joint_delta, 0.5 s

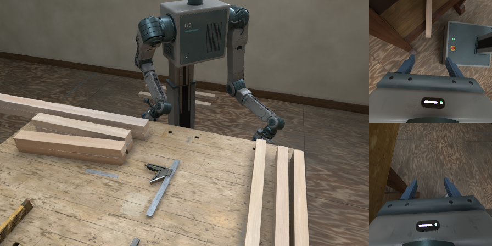R joints -51 -7 120 -39 -106 129, -31 -314 766, -59 -50 -63, -71 69 12, 70. L joints 2 3 85 31 -92 -91, 451 170 692, -7 -47 -88, -100 2 7, 80. Torso joints 820. Camera 1279 -687 1743, -71 36 -60, 46 89 0

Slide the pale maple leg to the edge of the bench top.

R498499507498497496500 L500500505501495503500 T551
